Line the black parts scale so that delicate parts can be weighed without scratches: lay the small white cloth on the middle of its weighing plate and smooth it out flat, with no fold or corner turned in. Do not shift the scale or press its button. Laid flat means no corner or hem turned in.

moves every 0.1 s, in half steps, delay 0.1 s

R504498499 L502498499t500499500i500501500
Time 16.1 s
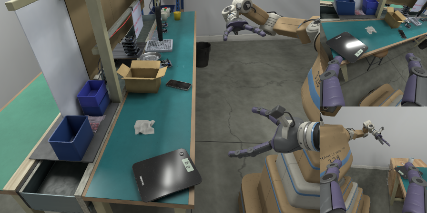C537 R576590476499507400400504501126t500426646i500574647e632605544 L547610361444550566558467575126t500575646i500426647e606597270

L492500509t500488500i500512500
L477506522499500503500i500512500
L458514540495502504500t500489500i500511500
L443522558493504504500t500493500i500511500
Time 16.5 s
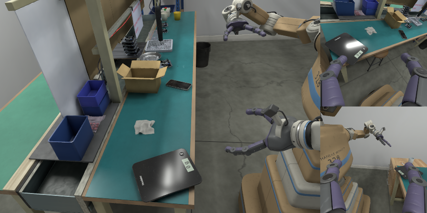C537 R576590476499507400400504501126t500426646i500574647e633605544 L545611363444550566558468575113t500565646i500436647e601599273

L434526569491504505500t500494500i500511500e413522571
L430528572492502507500t500495500i500511500e426514571
R504496499 L432526570492502507500t500494500i500511500
L433526567492502507500t500493500i500504500
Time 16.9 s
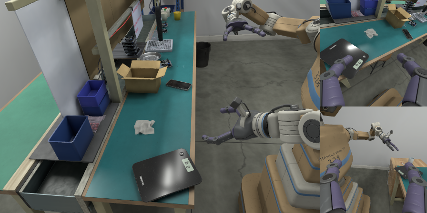C537 R576590476499507400400504501126t500426646i500574647e632605544 L528617379444552565562474574091t500556646i500449647e584604287

L431530568494502506500t500492500i500504500
L431532568494502508500t500492500i500503500
L431532568492502509500t500501500i500508500
L432532565492502507500t500490500i500524497
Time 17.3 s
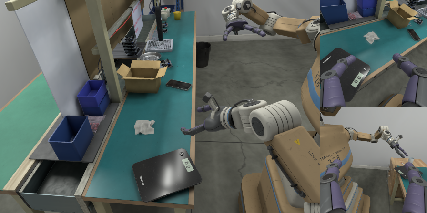C537 R576590476499507400400504501126t500426646i500574647e633605544 L513624394444553563565481574076t500547646i500455647e573608303

L433536567494502506500t500499500i500500499e472494570
L433540567494502506500t500497499i500494500e472458557
L432540565494500508500i500488501e472438559
L433542559494500508500e477446574
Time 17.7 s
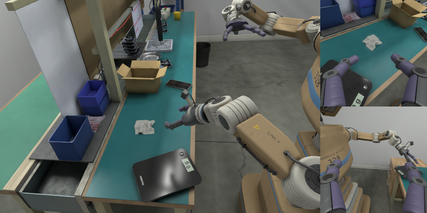C537 R576590476499507400400504501126t500426646i500574647e633605544 L499633409444555561567487573069t500544646i500459646e567605317

L436546556494502508500e484464589
L439550553494502508500e491482604
L445552546494502508500e499500609
L456548539494502508500e510514606
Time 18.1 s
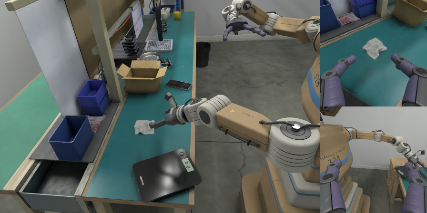C537 R576590476499507400400504501126t500426646i500574647e633605544 L485644421443556560569494572071t500544646i500456647e563596335

L471540528e515522589
L484532516497500505500e516522570
L494520506
L500504500
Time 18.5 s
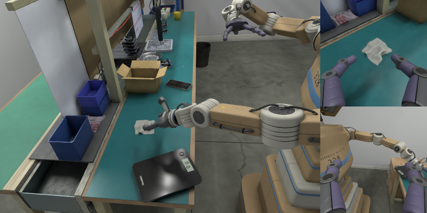C537 R576590476499507400400504501126t500426646i500574647e633605544 L479653427442556559570498571071t500544646i500456647e565599353

hold
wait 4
R503500497
R503502497
R503506497e491512499 Le499506504
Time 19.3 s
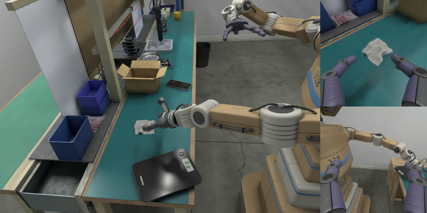C537 R576590476499507400400504501126t500426646i500574647e633605544 L478654427441556558570499572071t500544646i500456647e566600355

R505510494e491520497 Le498508501
R503514495e491522499 Le496508499
R503514497e493520498 L503492497e496506499
R503518497e493524498 Le496508499
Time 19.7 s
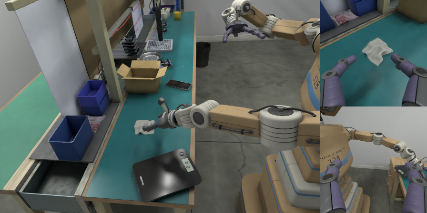C537 R576592476499507400400504501126t500426646i500574647e632608544 L478654427441556558570499572071t500544646i500456647e565601354

R505522496e493528498 Le495510497
R505526496e493530498 Le495512497
R503528497e491532499 Le495514497
R503528495e491534499 L503494497e495514497
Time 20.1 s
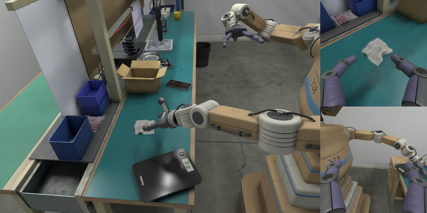C537 R576598476499507400400504501126t500426646i500574647e631614544 L479654427441556558570499572071t500544646i500456647e563603351

R503530495e491538499 Le495514497
R503534497e494542500 Le495516497
R503538497e494544500 Le495518497
R503538497e494546500 L503494497e496518499
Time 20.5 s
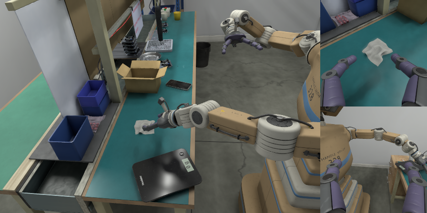C537 R575605476499507400400504501126t500426646i500574647e630623544 L479654427441556558570499572071t500544646i500456647e562605349

R505540496e491546499 Le496518501
R505542496e494546500 Le497518503
R503542497e496544499 Le497516503
R503544497e496546501 Le497518503
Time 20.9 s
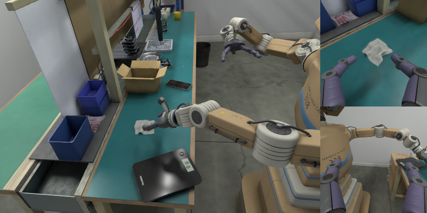C537 R575615476499507400400504501126t500426646i500574647e630633544 L479653427441556558570499572071t500544646i500456647e561608348

R503544497e494546500 Le497520503
R503542497e494546500 Le497520505
R503538497e494544500 Le497520505
R503536497e494544500 Le498520507
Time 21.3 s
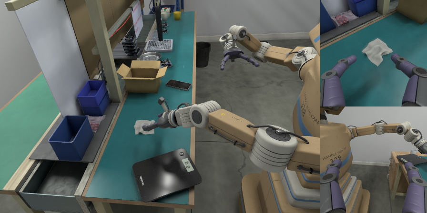C537 R575625476499507400400504501126t500426646i500574647e629643544 L479653427441556558570499572071t500544646i500456647e560612347

R503538497e494544500 Le498520507
R503536497e494544500 Le498520507
R503536497e494544500 Le499520509
R503536497e494544500 Le499520509
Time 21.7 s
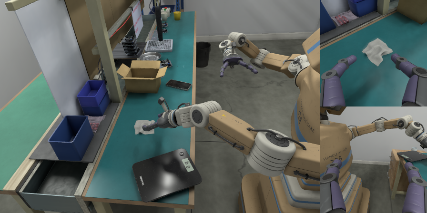C537 R575633476499507400400504501126t500426646i500574647e629653544 L479653427441556558570499572071t500544646i500456647e560615346

R503538497e494546500 Le499520511
R503536497e494546500 Le499520511
R503538497e494546500 Le499522511
R503536497e494544500 Le499522511
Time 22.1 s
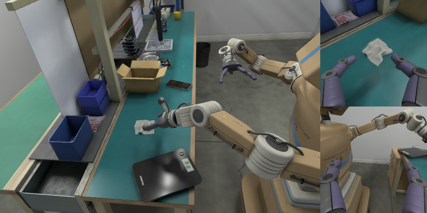C537 R575642476499507400400504501126t500426646i500574647e628663544 L479653427441556558570499572071t500544646i500456647e559619347

R503534497e494542500 L503498497e500520513
R503530497e492542502 Le500520513
R503528497e490544501 Le500522515
R503526497e492540500 Le501522516
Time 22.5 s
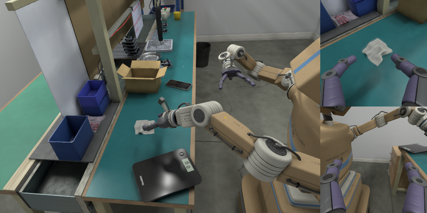C537 R575650476499507400400504501126t500426646i500574647e627673545 L479653427441556559570499571071t500544646i500456647e559623348

R503522497e494532500 L504498499e500518515
R503520497e496526501 Le500516515
R503518497e496522501 Le502512512
R503514497e496518499
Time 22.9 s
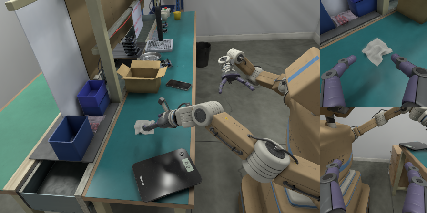C537 R575655476499507400400504501126t500426646i500574647e626680545 L479653427441556559570499571071t500544646i500456647e560626349

R503510497e496514499 Le499512511
R503508497e498510501
R503506497e498508501 L501502497
hold
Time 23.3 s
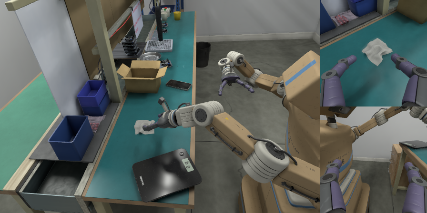C537 R576658476499507400400504501126t500426646i500574647e625684545 L479653427441556558570499572071t500544646i500456647e560628350

hold
L503498497
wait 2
E502496
E509477
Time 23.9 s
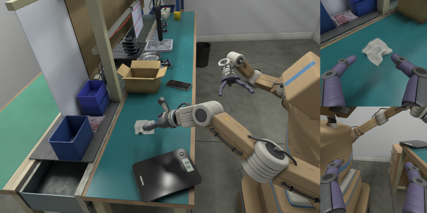C537 R576658476499507400400504501126t500426646i500574647e625685545 L479653427441556558570499571071t500544646i500456647e560628350

E521445
E534411
E544387
E547378
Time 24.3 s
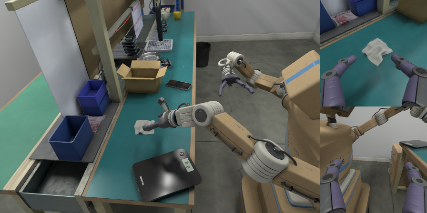C537 R576658476499507400400504501126t500426646i500574647e625685545 L479654427441556558570499572071t500544646i500456647e560628350

E543389
E532418
hold
hold
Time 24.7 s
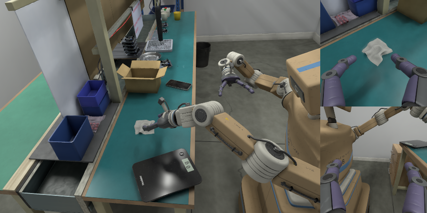C537 R576658476499507400400504501126t500426646i500574647e625685545 L479654427441556558570499572071t500544646i500456647e560628350

hold
hold
hold
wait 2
L498502500502500500500t500489500i500511500
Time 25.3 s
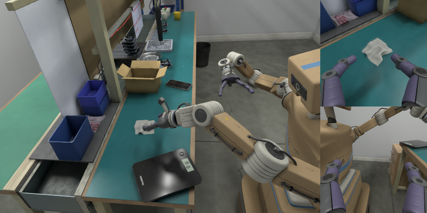C537 R576658476499507400400504501126t500426646i500574647e625685545 L479654427441556558570499572071t500544646i500456647e560628350

L490508504502500502500t500488500i500512500
L484516510504500504500t500488500i500512500e496514514
L480518514506500506500t500488500i500512500e494518514
R504496498 L478520514506500506500t500495500i500505500e494520518
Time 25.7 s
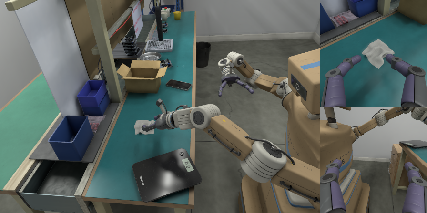C537 R576659476499507400400504501126t500426646i500574647e625685545 L476656429440554559570498571048t500532646i500468647e560629352

L476522513506500506500t500492498i500513497e492526520
L478522512506500506500t500496500i500505500e494524522
L478524514506500506500t500498500i500503500e495528524
L478522514506500508500t500489497i500516495e493536526
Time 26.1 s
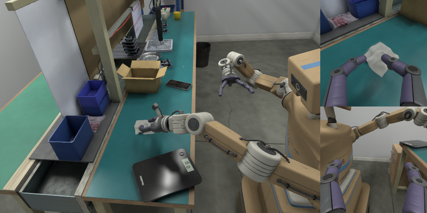C537 R576658476499507400400504501126t500426646i500574647e625685545 L470661433439549562570498571029t500523645i500478646e558633355

L480524512506500508500t500499501i500501501e493540524
L480528510506498506500t500492498i500513496e495538526
L482528510506498506500t500505502i500493502
L486524508506500506500
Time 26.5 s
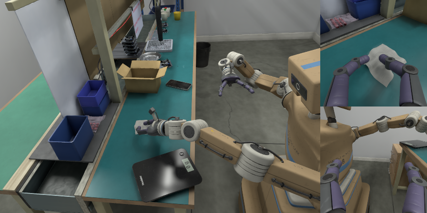C537 R576659476499507400400504501126t500426646i500574647e625684545 L465667436436544563570498572015t500517644i500486644e557640359

L492524506504500506500i500491503
L496522502504500504500
L498518500504500504500i500498501
L500512498
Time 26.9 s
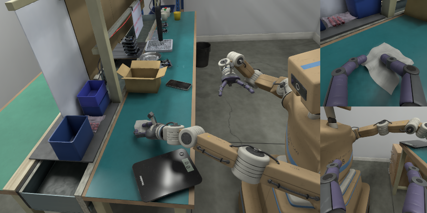C537 R576658476499507400400504501126t500426646i500574647e625684545 L462672438435540565570498571028t500522646i500478647e556645361

L502508498
L504504498
hold
hold
L506506496
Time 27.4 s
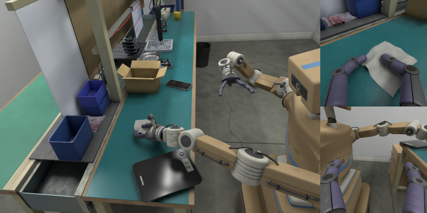C537 R576658476499507400400504501126t500426646i500574647e625684545 L462674438435539565570499571028t500523646i500479646e556647361

Lt500496500i500504500
Li500505500
Lt500495500
L506506498500500498500t500495500i500505500
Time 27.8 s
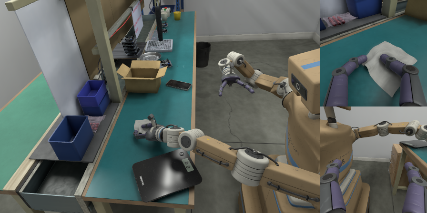C537 R576658476499507400400504501126t500426646i500574647e625684545 L462674438434539565570499572025t500521646i500479647e556647360

Lt500495500i500506500
Lt500495500
Lt500495500i500507499
Lt500495500i500507499
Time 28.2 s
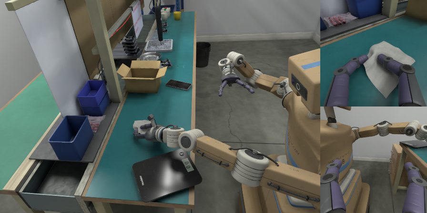C537 R576658476499507400400504501126t500426646i500574647e625684545 L462673438434538565570499572018t500515646i500481648e556647360

Lt500495500i500508499
Lt500495500
Lt500494500i500507499
Lt500494500i500508499
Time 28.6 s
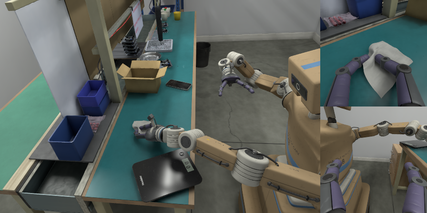C537 R576658476499507400400504501126t500426646i500574647e625684545 L462673438434538565570499572009t500510646i500485648e556647360

Lt500494499
Lt500494499i500507499
Lt500498499i500507499
hold
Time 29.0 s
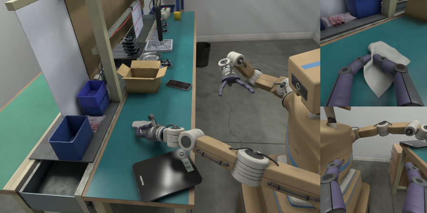C537 R576658476499507400400504501126t500426646i500574647e625684545 L462673438435538565570498571000t500506647i500490648e556647360

Lt500494497i500508496
Lt500489495i500513493
Lt500485493i500518491
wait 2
L504498496
L504486496498498498500
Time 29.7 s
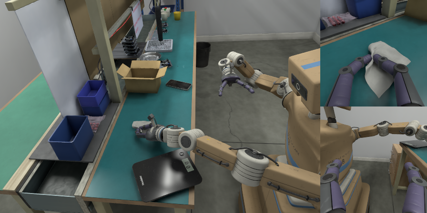C537 R576658476499507400400504501126t500426646i500574647e625684545 L462673438435538565570498571000t500506647i500490647e556647360

L506470496498496498500
L508452494498494498500t500489495i500514494
L510444488498492496500
L512436482496492494500
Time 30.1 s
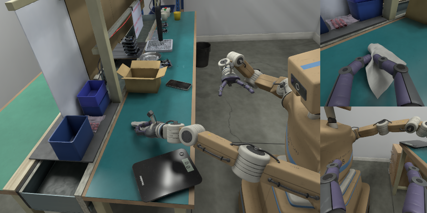C537 R576658476499507400400504501126t500426646i500574647e625684545 L462670438434540563569498573000t500506647i500490647e557644363

L515436472496492494500i500515494
L519440466496492494500
L515456466498494496500t500488495i500516493
L515470472498496498500
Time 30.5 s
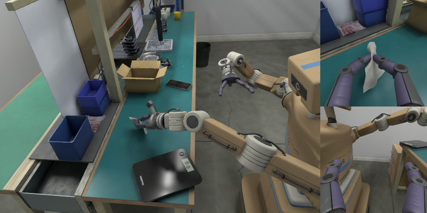C537 R576658476499507400400504501126t500426646i500574647e625685545 L464656433432545558564497577000t500506647i500490647e561635364

L510486482t500487494i500517492
Li500518492
L506498498500500498500
hold
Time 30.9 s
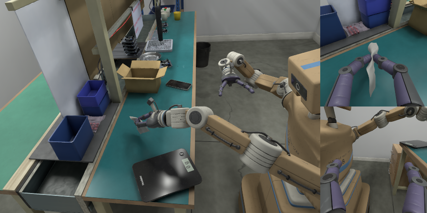C537 R576658476499507400400504501126t500426646i500574647e625684545 L465652430431546556562498578000t500506647i500490647e561632361

Lt500486493i500519491
hold
hold
L506498494
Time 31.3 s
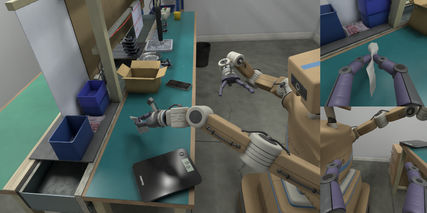C537 R576658476499507400400504501126t500426646i500574647e625684545 L465652430431546556562497578000t500506647i500490647e561632361

L508498494
L508498494
hold
L506498496
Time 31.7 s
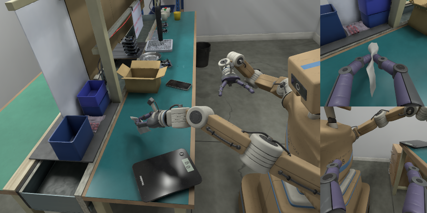C537 R576658476499507400400504501126t500426646i500574647e625684545 L466652429431546556562497578000t500506647i500490647e561631360

hold
L506498494
L514494482500498500500
L525488465498494498500e503472450
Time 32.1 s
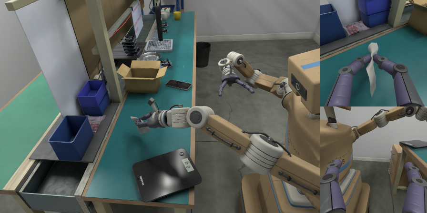C537 R576658476499507400400504501126t500426646i500574647e625684545 L466652429431546556562497578000t500506647i500490647e561631359

L543482447498490498500e508456428
L557480435496490496500
L565482433496490494500
L565484433496488494500
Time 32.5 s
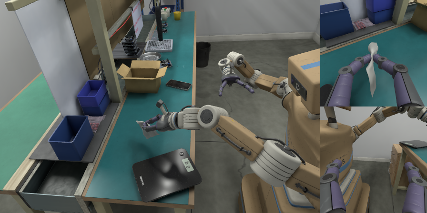C537 R576658476499507400400504501126t500426646i500574647e625685545 L475649417428548550557498582000t500506647i500490647e563622343

R502498498 L562486431496488494500
L560488427496488494500
L554490423496488494500
L544496421496488492500
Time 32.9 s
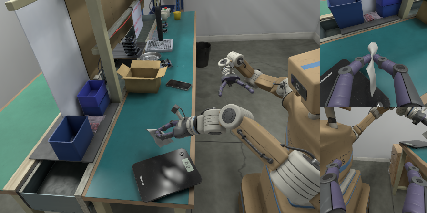C537 R576658476499507400400504501126t500426646i500574647e625685545 L488646403426551543549498587000t500506647i500490647e569615328

L528506415496488492500
L508514416496488494500
L493526432498492498500
L487534446500498504500
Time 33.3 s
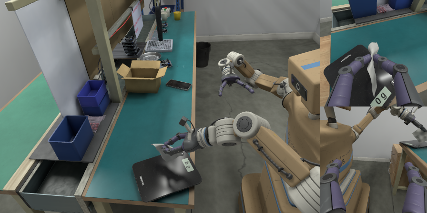C537 R576658476499507400400504501126t500426646i500574647e625685545 L492648386424555535542499591000t500506647i500490647e573614316

L485536456502500506500
L483536456502500506500
L483534456504500508500
L481532454504500508500
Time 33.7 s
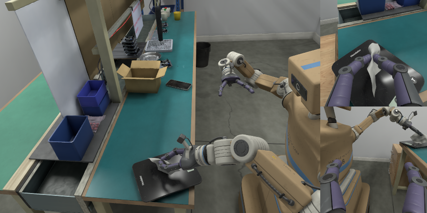C537 R576658476499507400400504501126t500426646i500574647e625684545 L488656376422551536541499591000t500506647i500490647e573621306

L481530452504500508500
L483528454504500508500e505534464
L485522460502500506500
L491512472502500504500
